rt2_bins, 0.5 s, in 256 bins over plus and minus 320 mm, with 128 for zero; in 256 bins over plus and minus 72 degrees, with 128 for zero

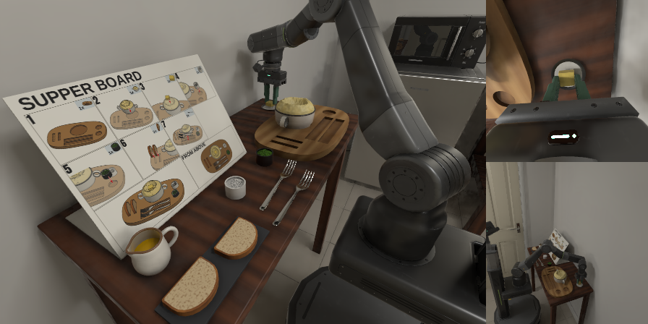R 610 -334 37, 0 0 -100, 100 -8 0, 29. Base. Camera 122 530 365, 50 -67 -54, -81 -59 -2

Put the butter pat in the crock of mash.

0 102 147 156 128 128 133 195 128 128 128
